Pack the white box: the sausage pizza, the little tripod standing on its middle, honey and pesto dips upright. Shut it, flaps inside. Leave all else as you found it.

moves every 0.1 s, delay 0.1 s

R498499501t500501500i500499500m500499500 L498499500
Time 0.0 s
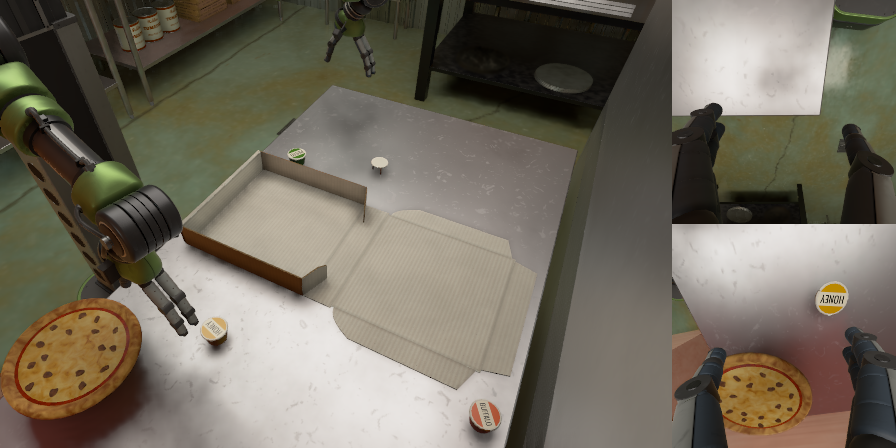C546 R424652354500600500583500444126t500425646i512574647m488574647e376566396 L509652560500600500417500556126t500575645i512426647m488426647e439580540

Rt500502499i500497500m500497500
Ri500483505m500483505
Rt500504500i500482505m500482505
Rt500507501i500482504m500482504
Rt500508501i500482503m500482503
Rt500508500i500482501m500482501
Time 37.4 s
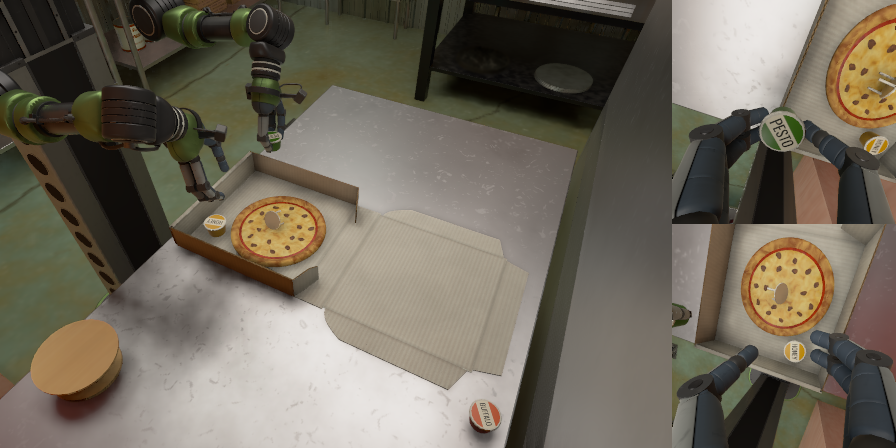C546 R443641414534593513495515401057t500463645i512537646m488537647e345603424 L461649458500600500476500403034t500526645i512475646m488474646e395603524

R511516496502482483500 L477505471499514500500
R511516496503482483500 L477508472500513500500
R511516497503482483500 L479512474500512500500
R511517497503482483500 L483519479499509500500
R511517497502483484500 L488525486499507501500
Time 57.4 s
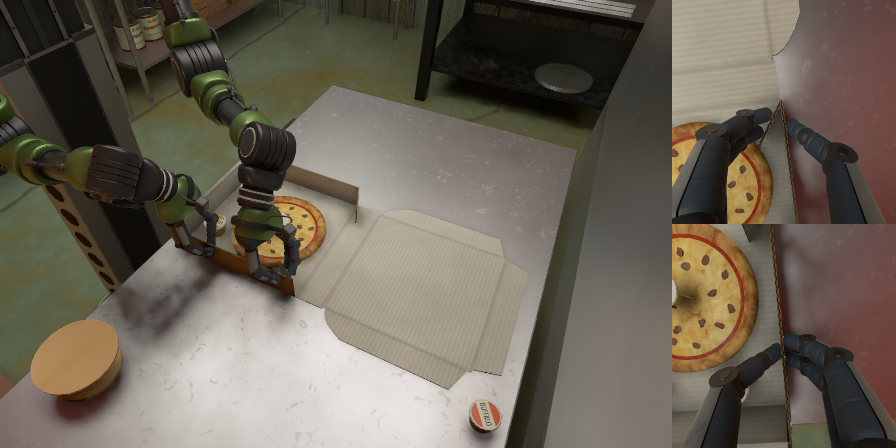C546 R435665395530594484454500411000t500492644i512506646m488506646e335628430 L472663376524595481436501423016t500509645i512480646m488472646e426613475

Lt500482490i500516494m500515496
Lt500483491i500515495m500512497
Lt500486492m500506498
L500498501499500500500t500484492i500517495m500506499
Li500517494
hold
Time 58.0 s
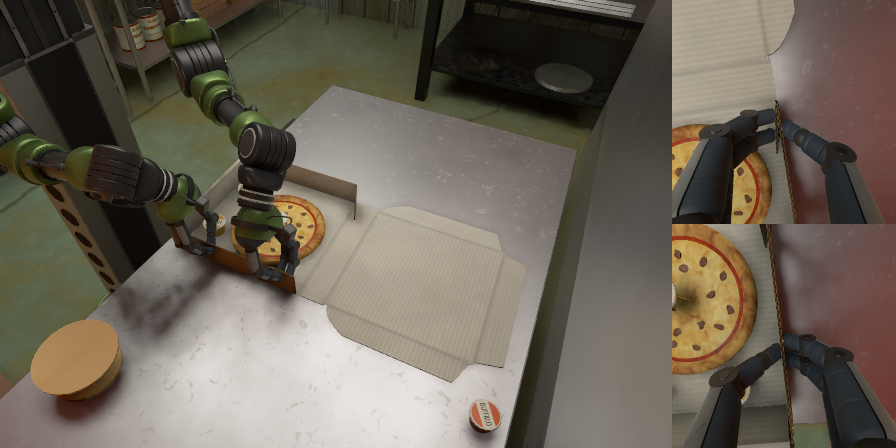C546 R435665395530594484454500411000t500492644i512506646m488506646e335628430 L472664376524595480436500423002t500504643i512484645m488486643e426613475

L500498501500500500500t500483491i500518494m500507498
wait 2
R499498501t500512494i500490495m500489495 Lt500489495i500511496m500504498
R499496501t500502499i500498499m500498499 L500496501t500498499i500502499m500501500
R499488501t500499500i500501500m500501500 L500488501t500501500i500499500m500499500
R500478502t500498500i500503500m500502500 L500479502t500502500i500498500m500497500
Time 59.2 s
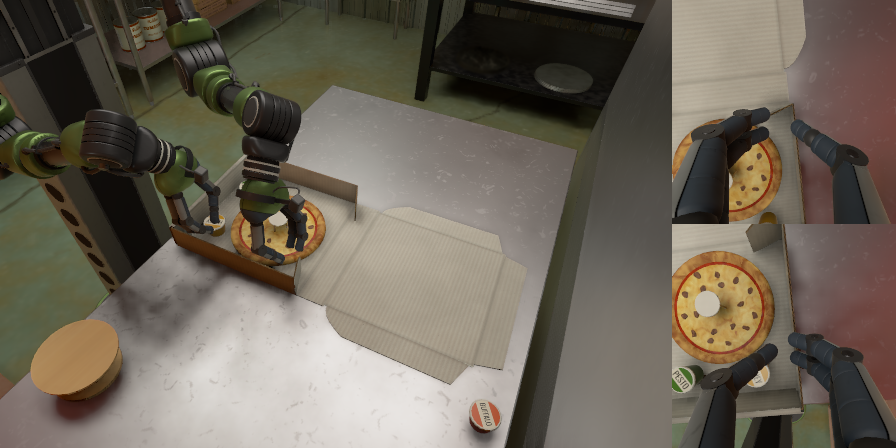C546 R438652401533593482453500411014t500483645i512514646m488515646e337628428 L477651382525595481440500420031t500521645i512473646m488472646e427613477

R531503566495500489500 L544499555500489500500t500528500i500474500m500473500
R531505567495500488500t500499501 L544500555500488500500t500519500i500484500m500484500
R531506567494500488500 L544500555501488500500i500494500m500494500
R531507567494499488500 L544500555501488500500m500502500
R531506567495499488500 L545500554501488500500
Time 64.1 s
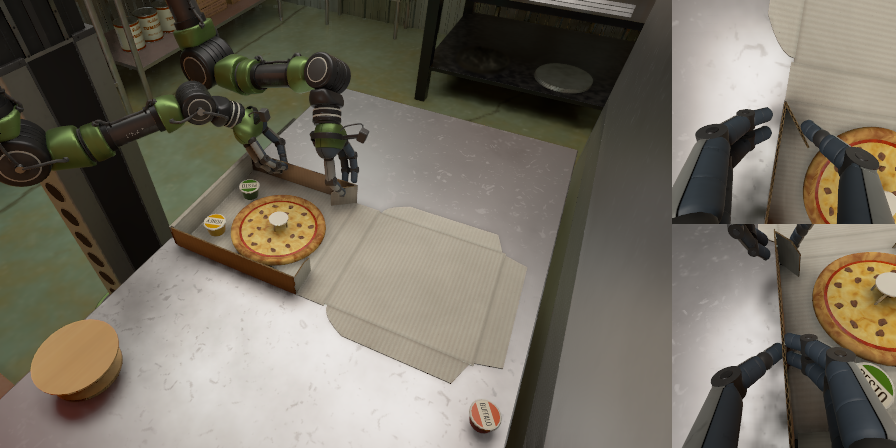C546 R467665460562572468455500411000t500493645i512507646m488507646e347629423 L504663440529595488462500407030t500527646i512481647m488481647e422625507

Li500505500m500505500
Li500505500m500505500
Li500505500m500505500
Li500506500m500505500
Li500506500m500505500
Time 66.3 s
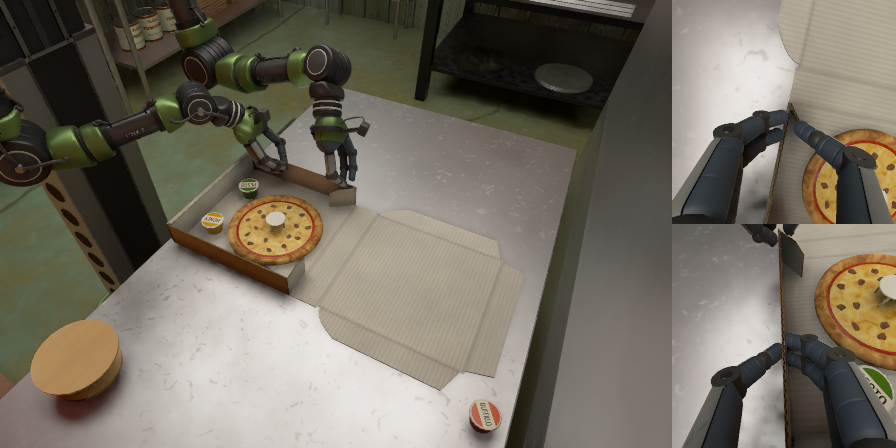C546 R467665460562572468455500411000t500493645i512507646m488507646e347629423 L505656440529595487464498407011t500521643i512494644m488491645e424625506

L527485497484489501500t500506502m500486502
L532496496481487501500t500500501i500492501m500493501
L533501496480486500500t500498501
L534502496480486500500
R499498500 L534503496480485500500i500499500
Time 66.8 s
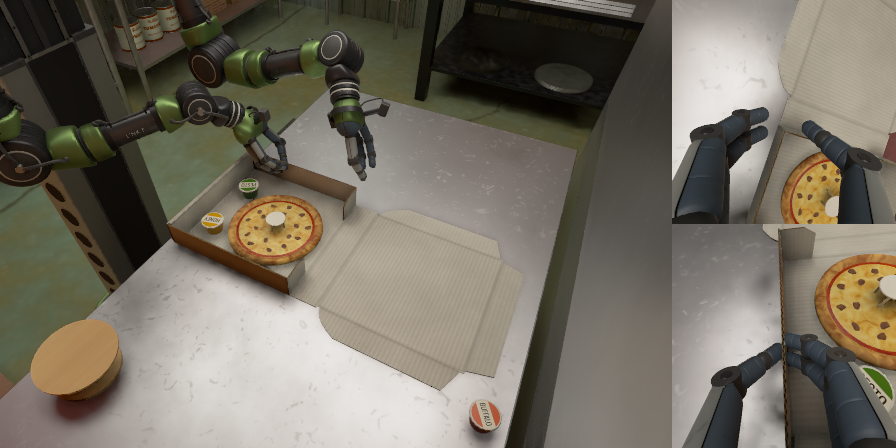C546 R467665460562572468455500411000t500493645i512507646m488507646e347629423 L517651438531590470480476405036t500528645i512475647m488475647e427624508

R498494499502499499500 L534502496480485500500
R498489498504499498500 L533502496480486500500
R497485497505500497500 L533503496480486500500
R497483497506500496500 L532506495480486500500
R497482497506500496500 L528515497483487500500
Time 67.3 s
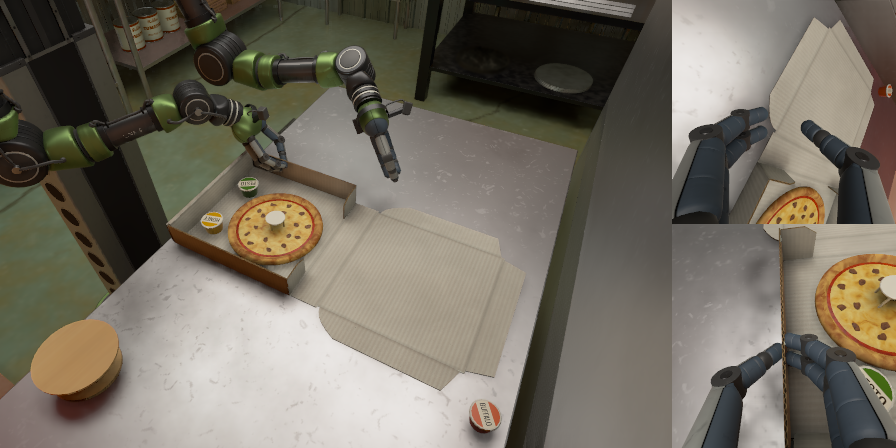C546 R466662459563572471455504411000t500493645i512507646m488507646e345629422 L532652435538579452499449414036t500527646i512474647m488474647e431623508

R497482497506500496500 L522523497487490500500
R497483497505500497500 L513528493
R497484497505500497500 L505527487496497499500
R497489498 L500519479
L499511474
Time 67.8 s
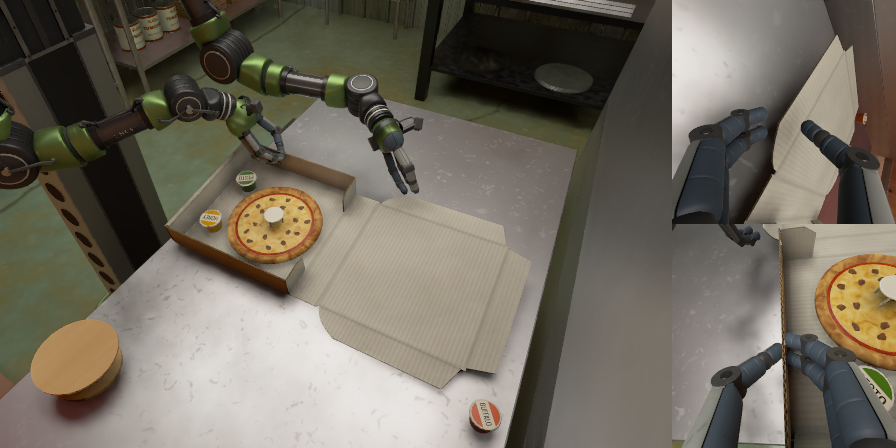C546 R466656458567571477455513412000t500493645i512507646m488507646e342629421 L540662432543572446508437423036t500527646i512474647m488474647e434621507

R498497499 L499505471
R499499500 L498503473
R500504501498500500500 L498500482499502497500
R500509502497500501500 L497498491497505494500
R500513504495500502500i500483491 L496496499494509490500
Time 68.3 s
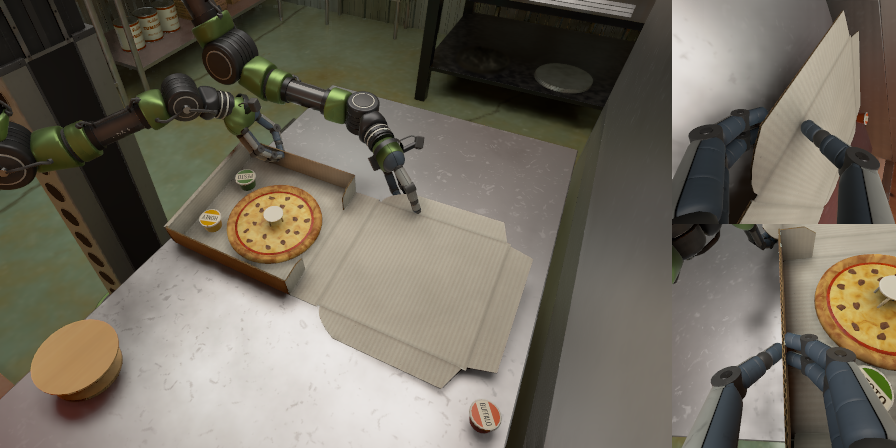C546 R466656458567571477455513412000t500493645i512507646m488507646e342629421 L539664422544571445506436423036t500527646i512474647m488474647e437619503

R500514504495500503500 L496494502492512486500
R500515505495500503500 L496493503490513484500
R501515504494500503500 L496491502490513483500
R501516504494499503500 L497489502492513483500
R500515503495499503500 L497487502495514482500i500502500
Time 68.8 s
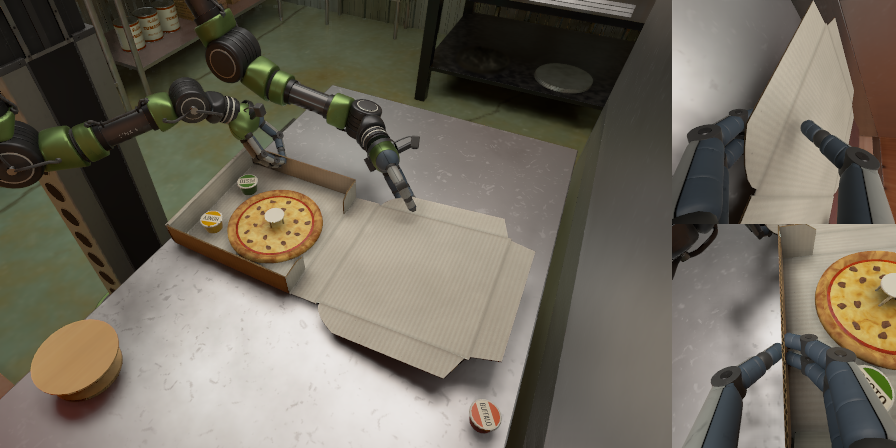C546 R466662459564571471455505411000t500493645i512507646m488507646e345629422 L538662422546554430480429433037t500527646i512472647m488474647e440618504

R499511502 L497484501499515481500i500503500
L497480501503515481500i500504499
R498503501500500501500 L497478500506515481500
L497477500507514481500i500505499
L497476500508514481500
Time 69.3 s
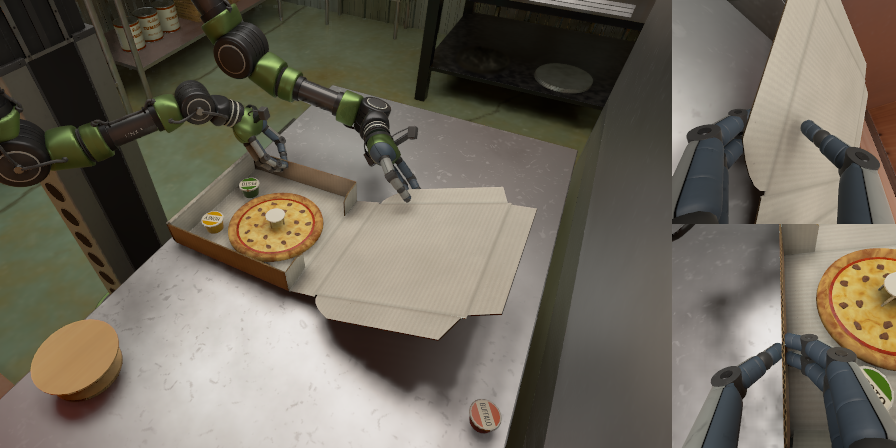C546 R467664460563571469455501411000t500493645i512507645m488507646e347629423 L537655422543542420449438440037t500527646i512472647m488473647e444616505

R498504500500500501500 L496473500508514480500
L494467501510515481500i500504499
L490460503511515482500
L484449507512513484500
L477442511513512486500
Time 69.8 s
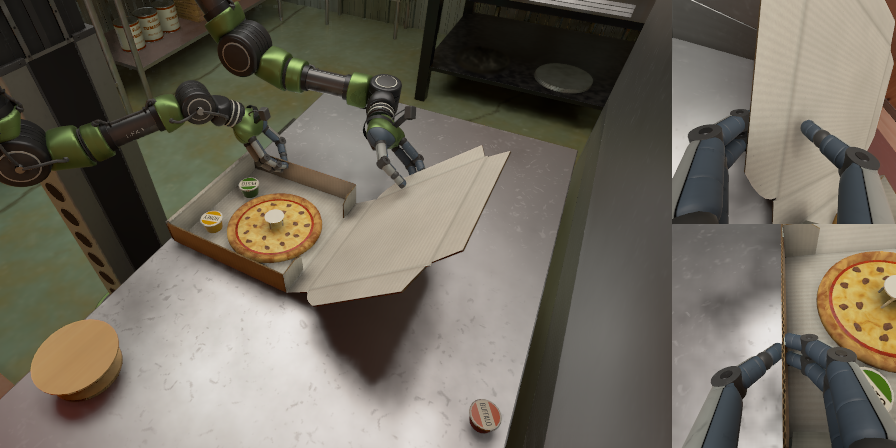C546 R467665460562572469455500411000t500493645i512507645m488507646e347629423 L535642423538541417424463447036t500527646i512474646m488473647e445616506

L469440516511509486500i500503500
L463443520509507485500
L456450523505505483500
L451455525503503482500i500501500
R499499500 L446463527501502480500i500499500
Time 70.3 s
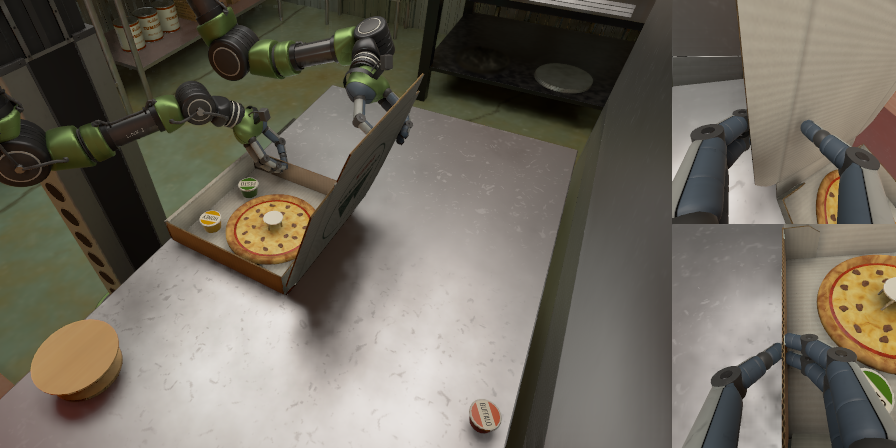C546 R467665460562572469455500411000t500493645i512508646m488507646e347629423 L521620430538544419413488452035t500527646i512477646m488473647e434622510

L442473529501501479500i500498500
L440487530501500478500i500497500
L438500531501499478500m500502499
L439512531499498478500
L442519530498497478500
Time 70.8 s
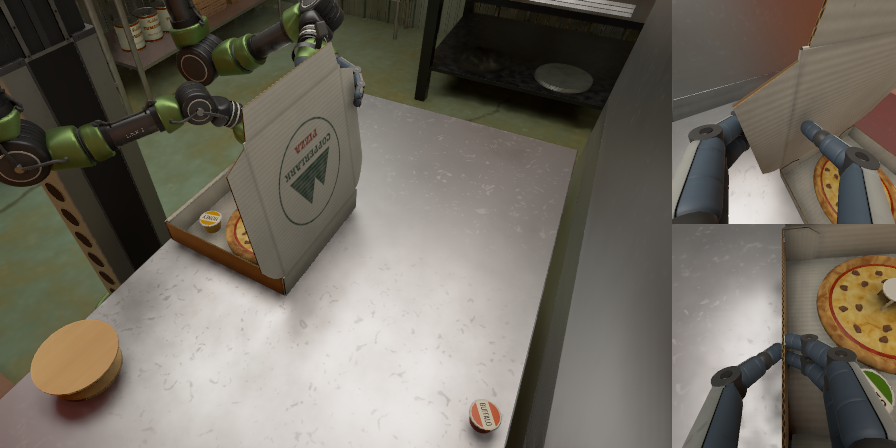C546 R467665460562572469455500411000t500493645i512508646m488507646e347629423 L498612443550532419414516452037t500527646i512474646m488473647e406629519

L451521525498497480500
L463518518499497485500
L486506506500499494500
L507494495502500504500
L520485488503501510500
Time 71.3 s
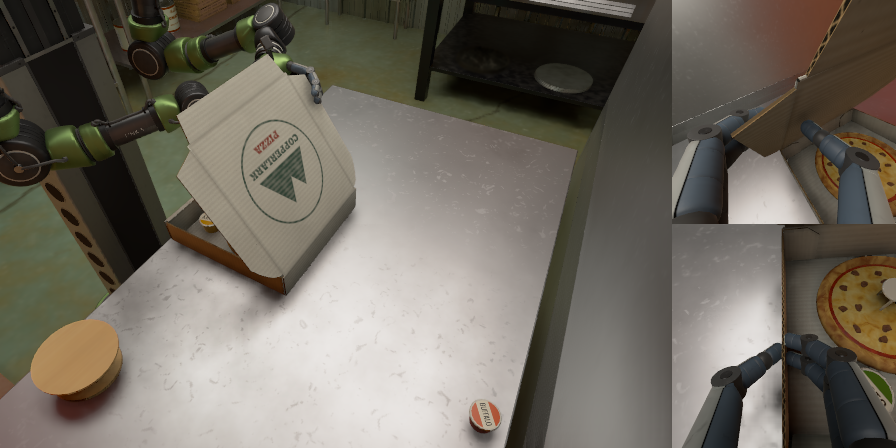C546 R466665460562572469455500411000t500493645i512508646m488507646e347629423 L482619451558518421420533449037t500527646i512474646m488473646e384628524

L523483487504501511500m500502500
L516487491503501508500
Lm500502500
hold
hold
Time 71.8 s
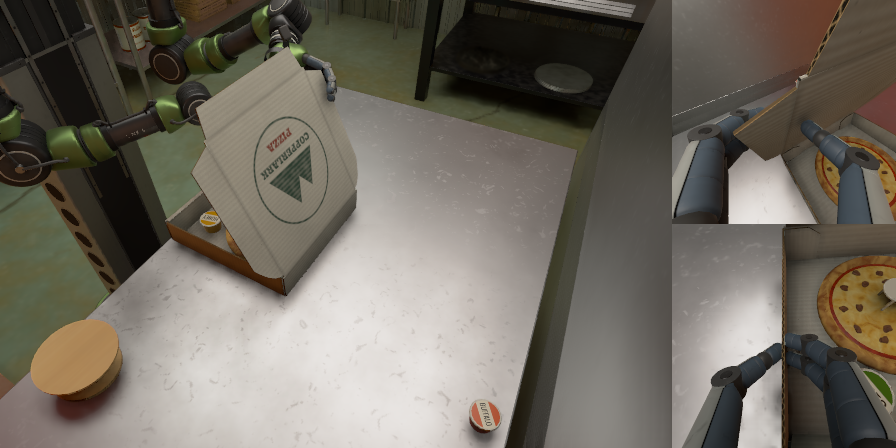C546 R467665460562572469455500411000t500493645i512508646m488507646e347629423 L490614447554528421416525451036t500527646i512474646m488474646e398629521

L498499500
hold
hold
hold
L498500499
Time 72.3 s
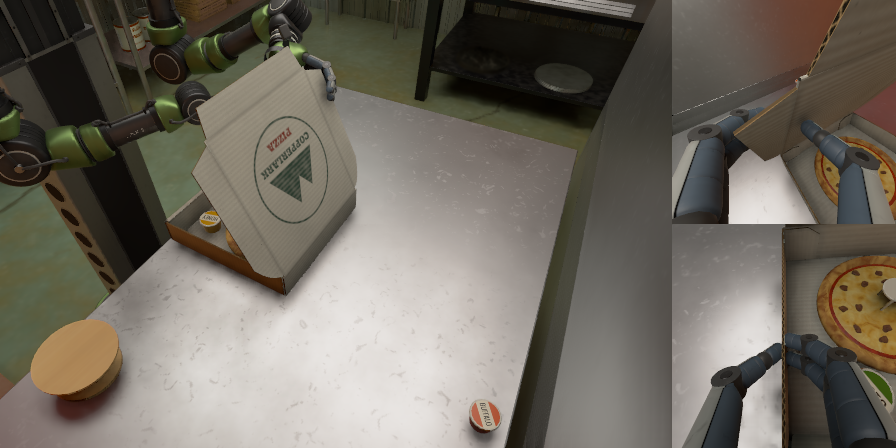C546 R467665460562572469455500411000t500493645i512508646m488507646e347629423 L490614447554528421416525451036t500527646i512474646m488474646e398629521

hold
hold
Lm500501500
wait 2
Rt500510495i500491496m500491496
R499496500500500500500t500499500i500499500m500499500
R499487500t500499500i500501500m500501500
R499476499t500498500i500503500m500503500
R496466491499498498500t500497500i500504500m500504500 Lm500501500
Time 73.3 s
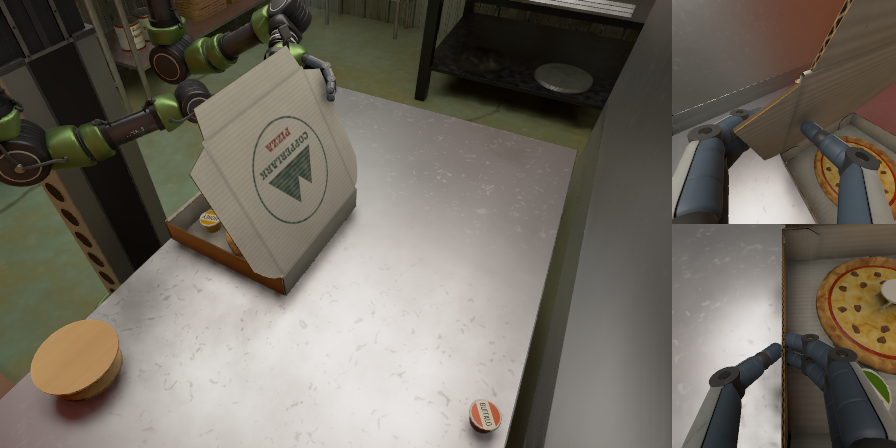C546 R467662460562572469455500411002t500490645i512510646m488509647e347629423 L489614447554528421416525451036t500527646i512474646m488474647e398629521

R492462479497495496500t500492500i500508500m500509500
R486467462495491493500t500484500i500516500m500517499
R482472449493489491500t500486500i500513500m500514500
R479477440492487490500t500490500
R478478437492486489500
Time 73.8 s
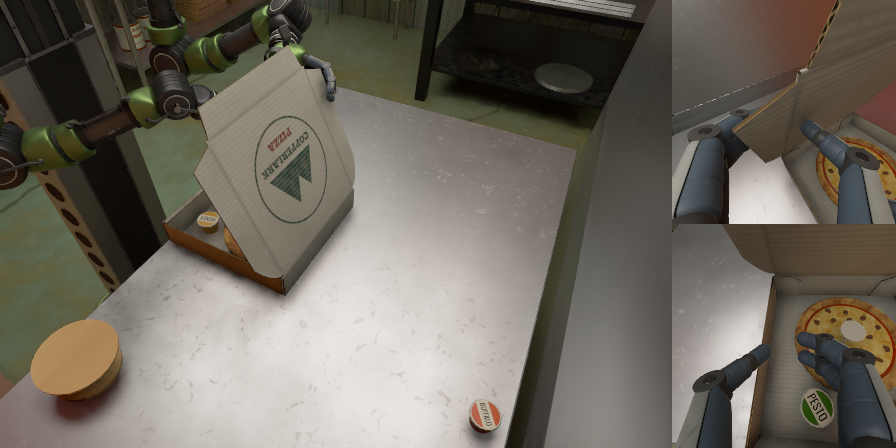C546 R462649444572564473466498406033t500475645i512525646m488525646e334628420 L489614447554528421416525451036t500527646i512474646m488474647e398629521

R479478437492486488500
R479478438492486488500
R480478438492486488500
R480477438492486488500
R480477438492486487500
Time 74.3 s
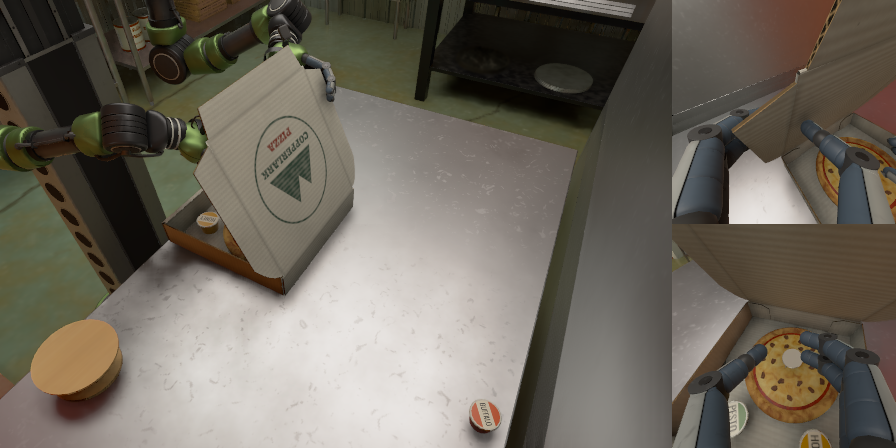C546 R453640418585549483486491401036t500473645i512526646m488526646e320625430 L489614447554528421416525451036t500527646i512474646m488474647e398629521

R480476438491486487500
R480477437491486488500
R480478436491486488500
R480479436492486488500 Lm500500501
R481479436492486489500
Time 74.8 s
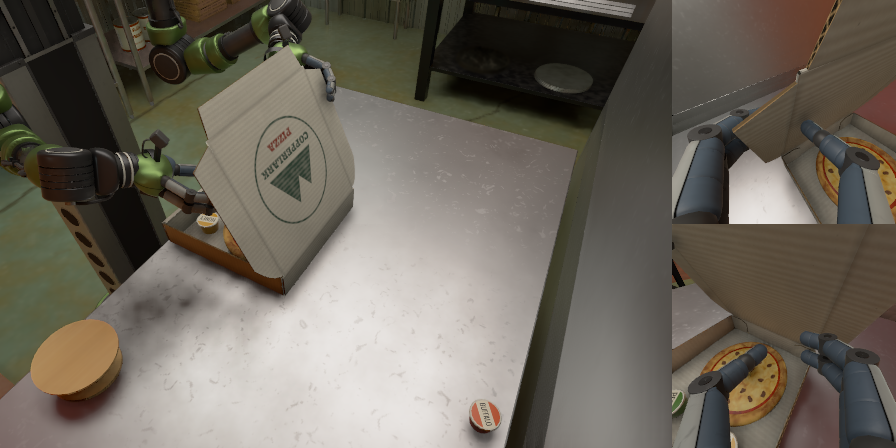C546 R445630392595531497504480402036t500473645i512526646m488526646e334627437 L489614447554528421416525451036t500527646i512474646m488474647e398629521

R489476439493488490500
R499475444493490492500
R512477458495493495500 Lm500501499
R520481474
R517488488
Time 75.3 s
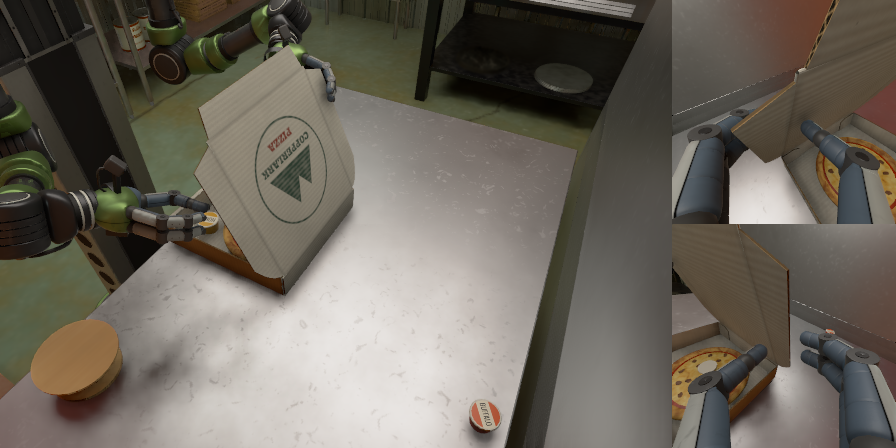C546 R446621371597521509515471405036t500473645i512526646m488526646e349629419 L489614447554528421416525451037t500527646i512474646m488473647e398629521

R510494496500500500500 Lm500501499
hold
hold
hold
hold
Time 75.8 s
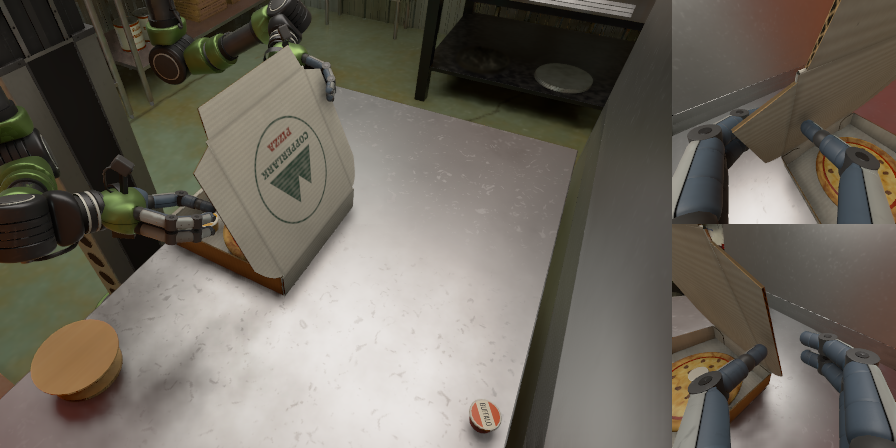C546 R449619370597521509515471405036t500473645i512526646m488526646e351629417 L489614447554528421416525451036t500527646i512474646m488474646e398629521

R503495508500500501500 L500499501
R506491516500500502500 L500498502500500501500
R510487523500499503500 L499498503500501502500
R511486526501499503500 L499497503
R511486525501499503500
R509487523501500503500 L499497502500499502500
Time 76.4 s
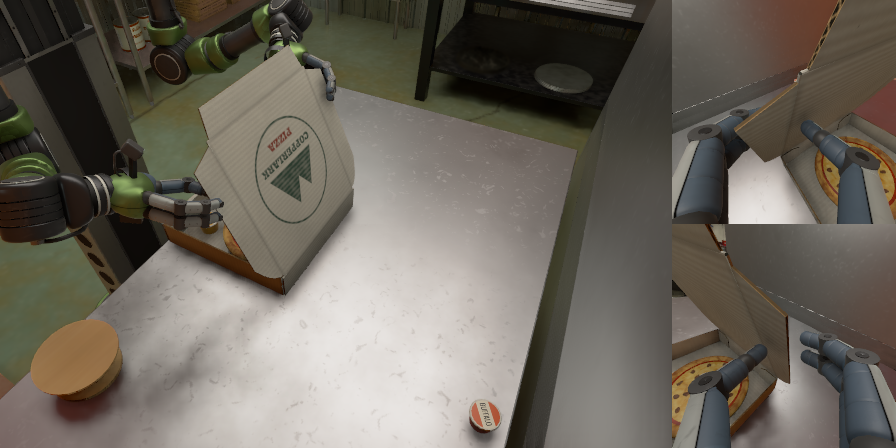C546 R452615377597524510516472405036t500473645i512526646m488526646e351629418 L489613447553529420415524452036t500527646i512474646m488474646e399629521

R506491516502503503500 L499498501500496503500m500500501
R503495510503508502500 L499498500499492503500
R500498506505514503500 L498499499498487504500
R499498505506518503500 L497499500497483505500
R498498505507520503500 L495499500496481507500
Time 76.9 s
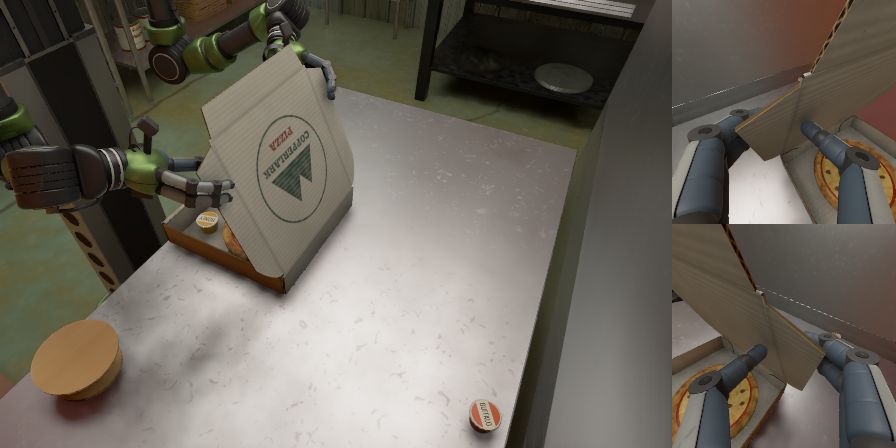C546 R455613382596528503510476403036t500473645i512526646m488526646e349629421 L490613447558531424419520446037t500527646i512474646m488473647e397629521

R498499505507521502500 L494500501495480507500
R497500505508522501500 L494500501494480506500m500502499
R496501505509522500500 L494501501494479506500
R496502505509523499500 L494501500493478505500t500499500
R496502506509523498500m500496499 L493501499492478505500m500504498
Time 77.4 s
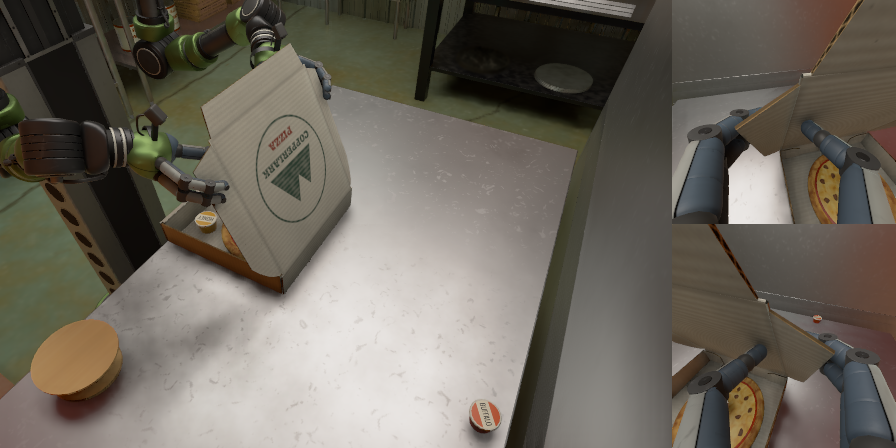C546 R454613383592532478482487403038t500472645i512526646m488529647e340628429 L488613448573533440435509425038t500528645i512474646m488472648e386628526

R496502507509523497500 L492502498492478504500
R496502508509523496500t500502500i500499500 L492502498491478504500
R497502508509524495500t500505499i500496499m500494498 L492502496491478504500m500504498
R498502509508524494500t500506499i500495499m500494498 L491502494491478503500t500501501
R500502511508524494500t500504499i500497499 L489502491491479502500t500502501m500504497
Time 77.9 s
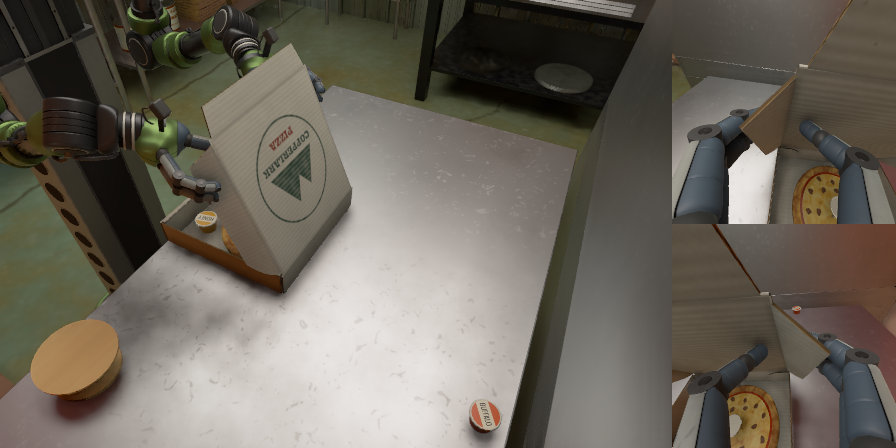C546 R453614386581534452449501414034t500474644i512524646m488528647e325626433 L485614447587533463463496407035t500525645i512474646m488473647e381626536

R501502513507522493500t500502500m500495498 L488501488492482501500
R502502516505518493500t500499501i500502501m500496499 L487501490495491500500t500505502m500505497
R502502518t500495502 L487502493499502499500
R499503517500499498500i500502500m500494498 L488505498503511498500t500511503m500508497
R495505515496489501500t500492502m500493498 L487507502505516496500t500511503m500511497
